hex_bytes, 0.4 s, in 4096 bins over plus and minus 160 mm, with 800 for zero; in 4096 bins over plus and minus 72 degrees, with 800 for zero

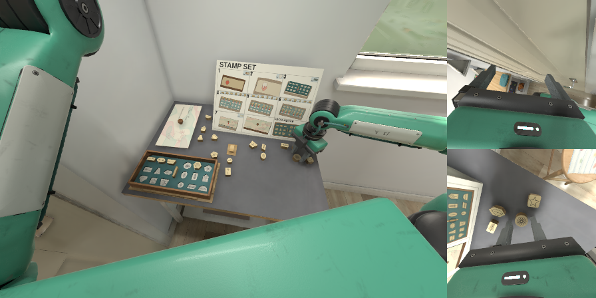R 304 526 378, 0 100 0, 43 0 -90, 40. L -329 -207 41, -66 52 -54, 0 72 69, 110. Base. Head -12 52. Camera 560, 0 79 61, 100 0 0

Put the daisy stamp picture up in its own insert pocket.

7FF7FF896800800800C8C800800800800800800000800800800800800
